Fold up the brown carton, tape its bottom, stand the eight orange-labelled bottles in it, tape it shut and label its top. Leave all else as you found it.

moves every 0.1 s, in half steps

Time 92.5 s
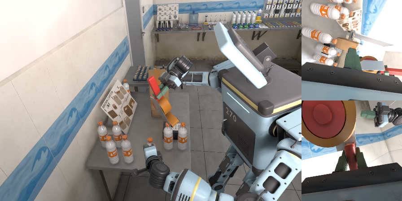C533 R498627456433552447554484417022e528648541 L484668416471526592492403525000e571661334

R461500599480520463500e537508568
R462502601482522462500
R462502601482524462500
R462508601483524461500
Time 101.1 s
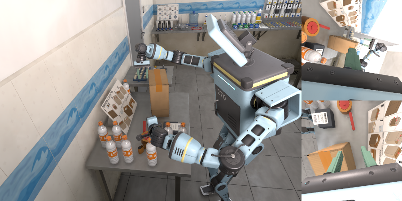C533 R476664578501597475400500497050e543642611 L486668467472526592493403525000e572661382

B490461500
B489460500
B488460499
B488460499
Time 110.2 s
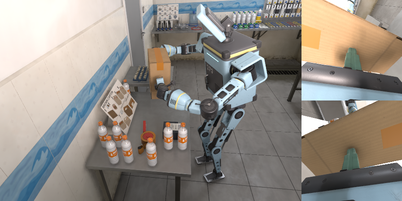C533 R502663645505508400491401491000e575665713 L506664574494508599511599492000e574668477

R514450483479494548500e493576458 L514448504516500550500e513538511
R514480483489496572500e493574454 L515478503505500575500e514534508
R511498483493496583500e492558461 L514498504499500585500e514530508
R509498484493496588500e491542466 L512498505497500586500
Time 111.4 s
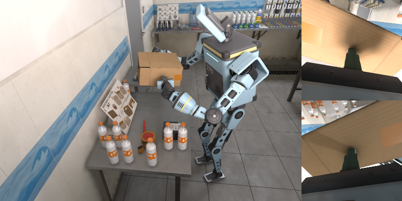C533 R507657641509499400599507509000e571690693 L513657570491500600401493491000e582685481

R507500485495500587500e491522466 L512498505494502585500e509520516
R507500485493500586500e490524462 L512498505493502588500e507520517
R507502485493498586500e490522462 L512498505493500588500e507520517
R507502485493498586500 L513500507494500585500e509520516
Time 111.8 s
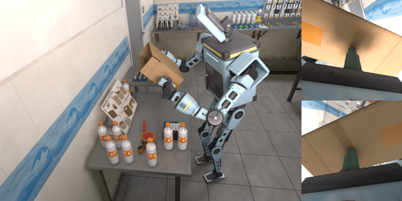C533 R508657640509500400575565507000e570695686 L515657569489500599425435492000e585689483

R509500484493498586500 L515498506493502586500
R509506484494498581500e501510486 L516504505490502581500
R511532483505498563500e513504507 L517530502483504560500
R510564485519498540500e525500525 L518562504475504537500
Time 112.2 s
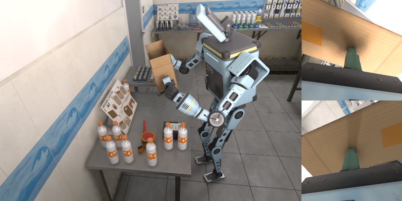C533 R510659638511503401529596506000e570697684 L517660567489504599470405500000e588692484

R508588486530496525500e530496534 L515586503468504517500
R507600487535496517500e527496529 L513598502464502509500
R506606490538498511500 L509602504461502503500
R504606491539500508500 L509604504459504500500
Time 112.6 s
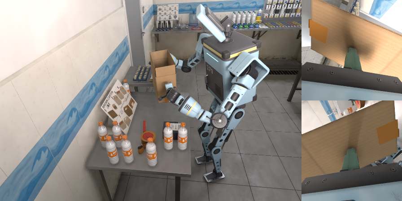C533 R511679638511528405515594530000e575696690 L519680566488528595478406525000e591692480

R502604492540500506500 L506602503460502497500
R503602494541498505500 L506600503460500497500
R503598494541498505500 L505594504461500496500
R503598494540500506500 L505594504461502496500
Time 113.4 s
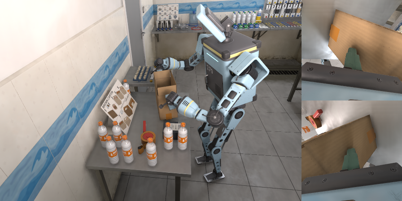C533 R512717638508574433508566574000e580695693 L521719565492574567474434570000e587689481

R502526492 L500518509500500500500
R503530494 L501518511
R502524492501500497500
hold
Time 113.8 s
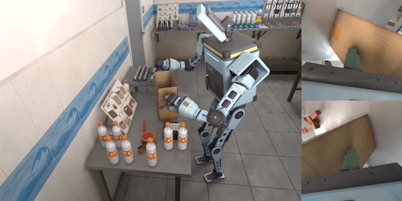C533 R512720638508574433508566574000e580696693 L521720564492574567474434570000e587690481

R501512490
hold
R500508496 L501510506
R500508512 L501510490
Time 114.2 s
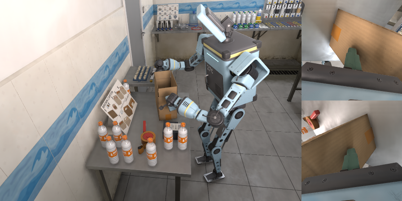C533 R512721638508574433509566575000e580696693 L521721564492574567474434570000e587690482

R498500529 L503502473
R496458530506498503500 L502458471492502502500
R498412522515496506500e476452536 L501412477483504502500
R498394517527494508500e462426548 L500396484473506501500
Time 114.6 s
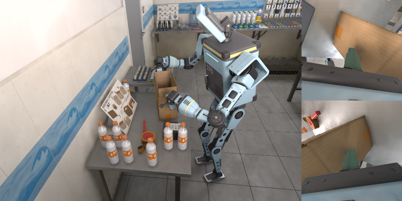C533 R511712643507578437506562578000e578691698 L522712559492578562476438574000e586685478

R500398516535492510500e452402554 L501398486464508501500
R499398507540490510500e444394544 L499398494460512502500
R502398499542488509500e434414513 L496396502457512501500
R502398492539488508500 L496396509458512498500e426394548
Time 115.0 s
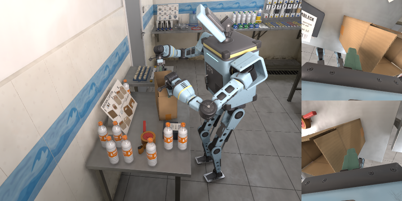C533 R511690645504593463496538593000e566671705 L522690558495592538482461591000e571668481

R504402482536488508500 L496400518461512499500e433374548
R505428454528492505500e426456456 L494428547472510499500e446382555
R507466430515496503500e440460462 L492466568486504499500e460426565
R506524440e478474489 L493526558495502498500e480490552
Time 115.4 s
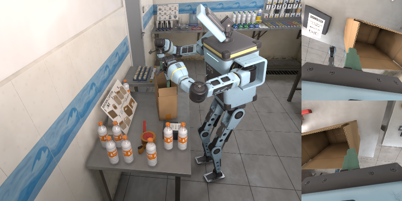C533 R513675636502598483489517598000e551661697 L521675567498598518488482598000e559646493

R502568467500498500500e510482518 L496568534
R499560510e528472539 L502560492
R495526544e537468546 L505526456
R492518561e543476545 L507516437
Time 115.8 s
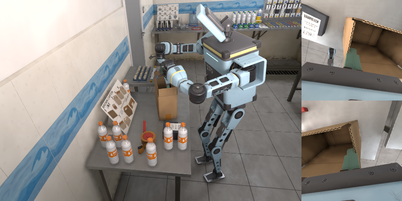C533 R512685636502599483488517598000e555656703 L521685567498598517488482598000e560650492

R494522560 L508522441
R496480534 L504482466
R498426505 L499428494
R500400491e471458489 L498400508
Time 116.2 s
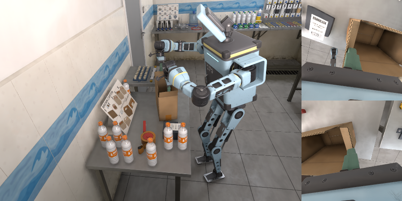C533 R512680643502598483488518598000e558652707 L522680560498598518488482598000e562649487

R501406490e475444491 L499408510e484436516
R502440495e486462496 L499442507e490452508
hold
L500502500
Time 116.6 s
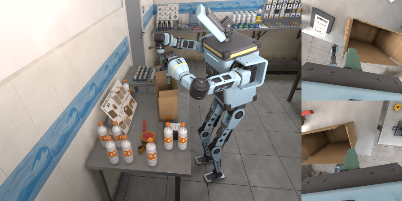C533 R512667641502599483488517598000e555645705 L522667562498598517488482598000e560640489

hold
hold
hold
L484508459496494502540
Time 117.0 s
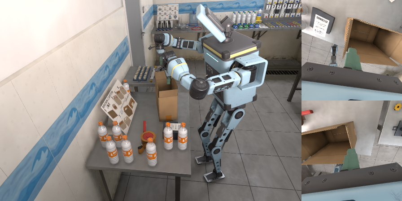C533 R512667641502599483488517598000e555645705 L522667561498598518488482598000e560640489

L470516416492490507540
L466518396490488508540
L467518395490488508540
L467518397490488508533
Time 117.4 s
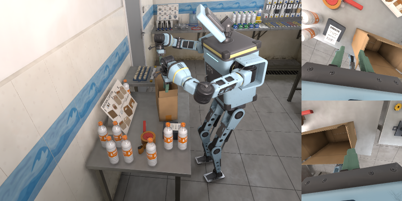C533 R512667641502598483488517598000e555645705 L515671541492599511481488597046e566641478

L466518400490488508500
L466516400492488507500
L467516397492488507500
L467516397490488508500e528494464
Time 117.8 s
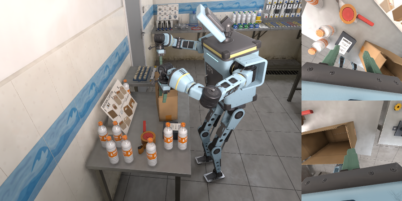C533 R512667641502598483488517598000e555645705 L507674519486599504473492596065e572642469

L467516397490488508500
L465514398491488509500
L466518400491488509500
L466516400491488509500
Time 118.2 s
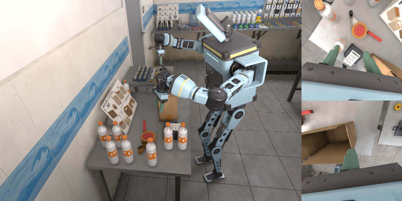C533 R512667641502598483488517598000e555645705 L500678497480598496464496593065e577641463

L468516399493488508500
L468516399493490508500
L465516398491490509500
L466520400491488509500
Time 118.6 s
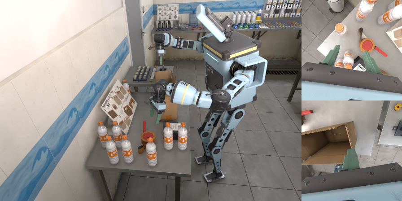C533 R512667641502598483488517598000e555645705 L493681475475596489457499590065e580642460

L469530405493488508500
L477552428495492507500
L484568454497494506500e504522500
L491550480
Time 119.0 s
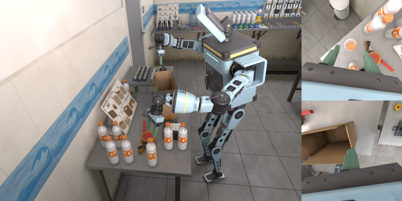C533 R512667641502599483488517598000e555645705 L487691459471594484451500587065e580646460

L496516493
L499500503498500501500
L501502502
hold
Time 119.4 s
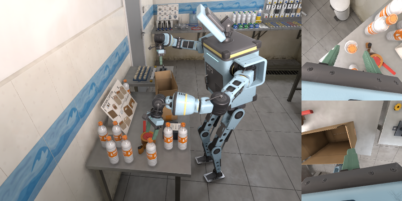C533 R512667641502598483488517598000e555645705 L487693458470594483450500587065e580646460

hold
hold
L495522503
L489544504
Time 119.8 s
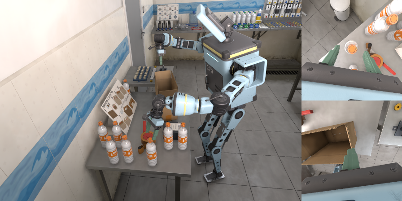C533 R512667641502598483488517598000e555645705 L487695458470594483450500587065e580647461

L490558503
L495550503
L500532500
L500510500
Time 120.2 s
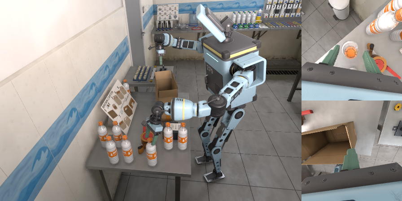C533 R512667641502598483488517598000e555645705 L485705459470594483450500587065e579652463

hold
L501500502500500500460
L500500500500500500460
L500500500500500500462
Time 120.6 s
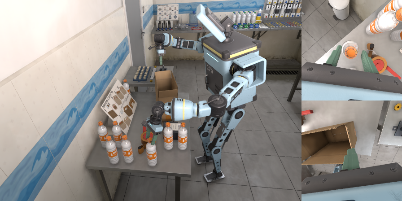C533 R512667641502598483488517598000e555645705 L485705459470594483450500587047e579652463

L500500500
hold
hold
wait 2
L499456503500500500490
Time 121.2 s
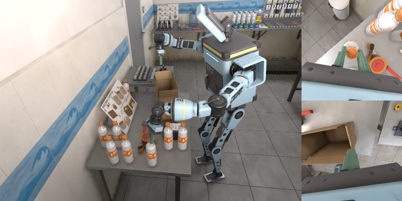C533 R512667641502598483488517598000e555645705 L485705459470594483450500587031e579652463

L500410504500502500500
L501382513501504502500
L507388526500506500500
L509394534500508500500
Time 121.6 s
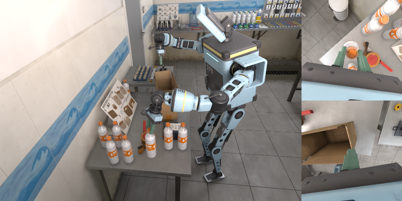C533 R512667641502599483488517598000e555645705 L486685462470594484453500588031e579643461

L509396536501508502500e499452498
R500500500 L509400541502508499500e497452504
L510398543500508500500e493452508
L510402543500510500500e490456510
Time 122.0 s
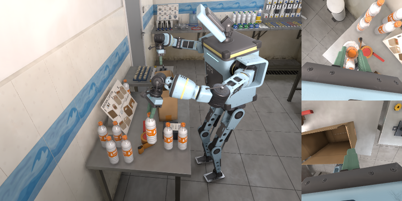C533 R512667641502599483488517598000e555645705 L488664470469594486459500591031e578633462

L510398540500508500500e492452514
L511402542502508499500e488452520
L510400543501508502500e487450523
L511404549500508500500e488450527
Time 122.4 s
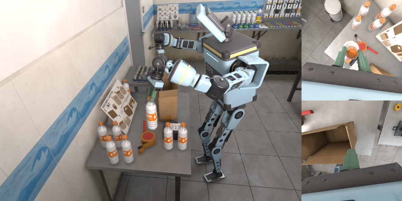C533 R512667641502599483488517598000e555645705 L490642479468594488465500593031e576623466

L515410556500508500500e487454530
L517420568500508500500e491456530
L521434580500508500500e497452527
L523456592500510500500e499454523
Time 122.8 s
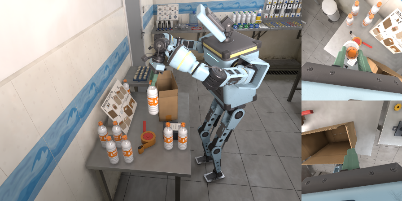C533 R512667641502599483488517598000e555645705 L494626494468594490470500595031e573613472

L524470598501508502500e501458522
L526484602500508500500e501468522
L529494603500508500500e495468528
L526500602500508500500e490480531
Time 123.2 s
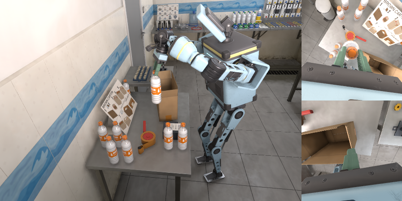C533 R512667641502599483488517598000e555645705 L500623515468594493476500597031e573605477

L527494604499510503500e484484538
L527496604498510501500e479488546
L527496604500508500500e481484549
L527498604500508500500e481484554
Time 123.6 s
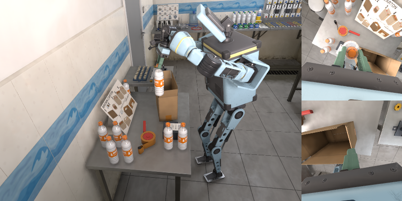C533 R512668641502599483488517598000e555645705 L505622538467594494483500598031e569602486

L527494604501508502500e491470555
L529496603501508502500e495468557
L528496601500508500500e492476564
L526498602498508501500e489486568
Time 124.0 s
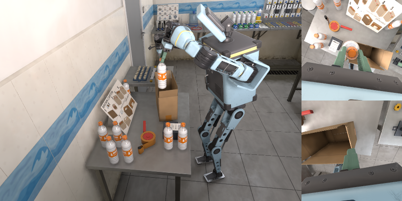C533 R512667641502599483488517598000e555644705 L511622560466594497489500599031e567597499

L524500594498508501500e490492565
L517496559501506502500e497490540
L506496519
hold
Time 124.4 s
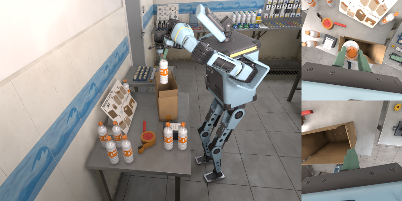C533 R512667641502598483488517598000e555645705 L515623574466594498493499600031e565595508

hold
hold
hold
L503496501
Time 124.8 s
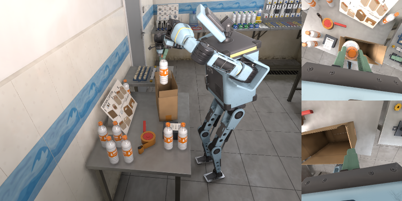C533 R512667641502598483488517598000e555645705 L515623573466594498493499600031e565596508

L503496501
hold
hold
hold
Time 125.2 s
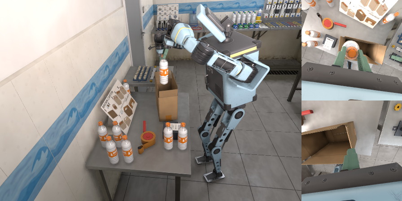C533 R512667641502598483488517598000e555645705 L515623574466594498493499600031e565595508

L497540499
L495584498
L486604496
L484596495498500501500
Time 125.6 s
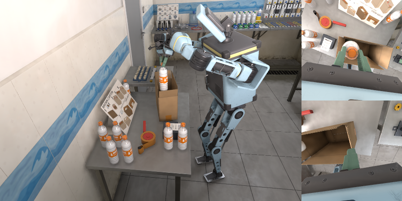C533 R512667641502598483488517598000e555645705 L512640573466594498493499600031e562603505

L486598496e484544488
L492600498e487544489
L495598498e488546491
L497596499e490546494
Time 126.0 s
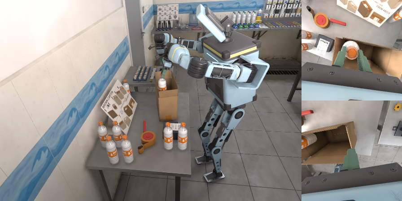C533 R512667641502598483488517598000e555645705 L510662572465594497493500600030e559614502

L502600499e488550495
L503600501e490550499
L503600501e491552500
L502596499e493550504
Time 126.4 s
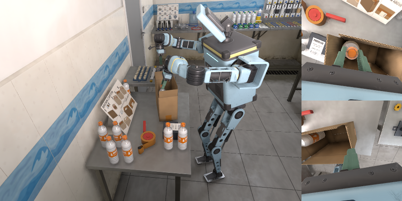C533 R512667641502598483488517598000e555645705 L510684572465594497492500600030e557625502

L502600499e494552506
L503594501e495550507
L503570501e497538506
L502544499500500500511
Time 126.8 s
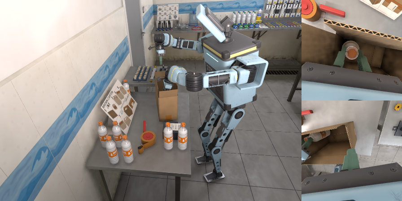C533 R512667641502598483488517598000e555645705 L510703572466594497492500600030e556636502

L499518498
hold
hold
L500494500
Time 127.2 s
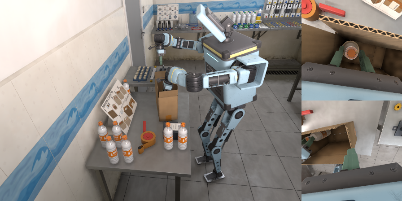C533 R512667641502598483488517598000e555645705 L510704572466594497492500600041e556637503

L500456500500500500500
L500416500500500500523
L499396498
L501398493
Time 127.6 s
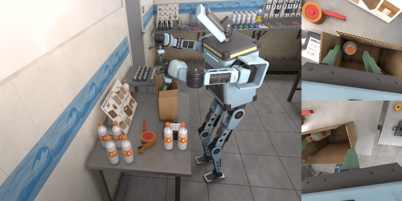C533 R512667641502598483488517598000e555645705 L510686572466594497492500600064e556629502

L501416465e514450467
L505440434
L506472410
L506496399
